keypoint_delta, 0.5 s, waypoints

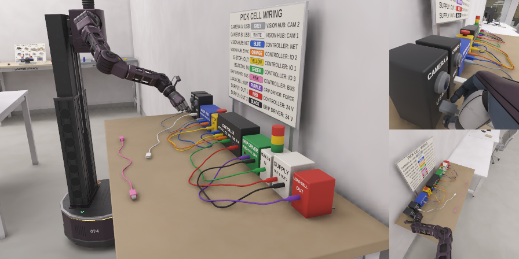R -37 373 1502, 56 81 17, 29 0 -96, 12, tips 10 22 104, 13 58 105, 6 37 55, -8 34 50, -18 33 45. Base. Camera 417, -1 30 95, 100 2 0

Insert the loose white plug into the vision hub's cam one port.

R465454490500501495498501503t501499501i500500500m500500506r500499506l501499505 B500500500
